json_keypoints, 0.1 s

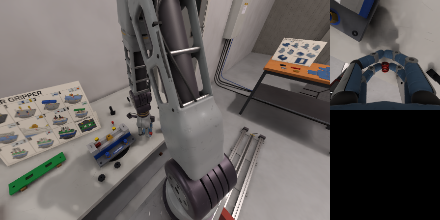R 611 -92 34, 0 0 -100, 58 -82 0, 0, tips 18 -7 144, 18 5 143, -18 16 146, -18 -15 147. Base. Camera 258 129 564, 51 -54 -66, -73 -69 0
{"arm": {"points": [610.8, -92.0, 153.9, 605.1, -83.7, 33.9, 616.7, -100.0, 33.8], "thumb": [18.5, -7.4, 143.8], "index": [18.4, 4.7, 143.2], "middle": [-18.4, 15.7, 146.4], "ring": [-18.4, -15.1, 146.6]}, "base": [0.0, 0.0, 0.000]}

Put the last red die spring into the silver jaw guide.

{"arm": {"points": [624.2, -70.3, 195.0, 617.2, -63.0, 75.0, 631.3, -77.2, 75.0], "thumb": [18.5, -10.0, 144.9], "index": [18.4, 7.3, 143.7], "middle": [-18.4, 7.2, 143.9], "ring": [-18.4, -6.6, 144.1]}, "base": [0.1, 0.2, 0.000]}
